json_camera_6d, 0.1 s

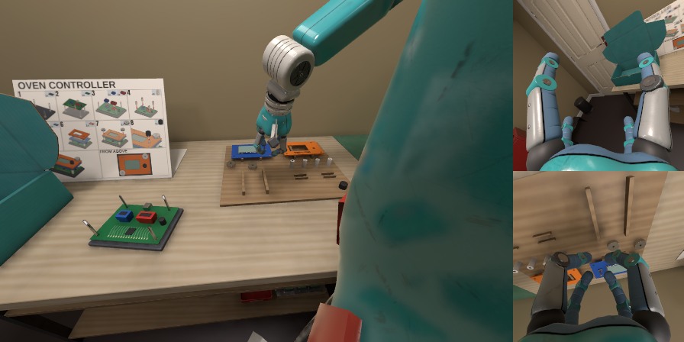R 34 -65 474, -10 57 82, -61 -68 41, 29, tips 0 -22 123, 21 0 123, 0 21 123, -21 0 123. L -453 137 -229, -60 -41 68, 78 -50 39, 126, tips 0 73 123, 73 0 123, 0 -73 123, -73 0 123. Base. Head -55 36. Camera 344, 0 -81 -59
{"right": {"position": [0.034, -0.065, 0.474], "rotation": [-0.790, 0.455, -0.410, -0.605, -0.685, 0.406], "gripper": 0.029, "thumb": [0.000, -0.022, 0.123], "index": [0.021, 0.000, 0.123], "middle": [0.000, 0.021, 0.123], "ring": [-0.021, 0.000, 0.123]}, "left": {"position": [-0.453, 0.137, -0.229], "rotation": [-0.179, -0.764, -0.620, 0.778, -0.496, 0.386], "gripper": 0.126, "thumb": [0.000, 0.073, 0.123], "index": [0.073, 0.000, 0.123], "middle": [0.000, -0.073, 0.123], "ring": [-0.073, 0.000, 0.123]}, "base": [0.000, 0.000, 0.000], "head": [-0.959, 0.631]}

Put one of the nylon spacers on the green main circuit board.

{"right": {"position": [0.067, -0.071, 0.496], "rotation": [-0.736, 0.534, -0.417, -0.674, -0.637, 0.373], "gripper": 0.032, "thumb": [0.000, -0.023, 0.123], "index": [0.022, 0.000, 0.123], "middle": [0.000, 0.022, 0.123], "ring": [-0.022, 0.000, 0.123]}, "left": {"position": [-0.453, 0.137, -0.229], "rotation": [-0.179, -0.764, -0.620, 0.778, -0.496, 0.386], "gripper": 0.126, "thumb": [0.000, 0.073, 0.123], "index": [0.073, 0.000, 0.123], "middle": [0.000, -0.073, 0.123], "ring": [-0.073, 0.000, 0.123]}, "base": [0.000, 0.000, 0.000], "head": [-0.958, 0.631]}
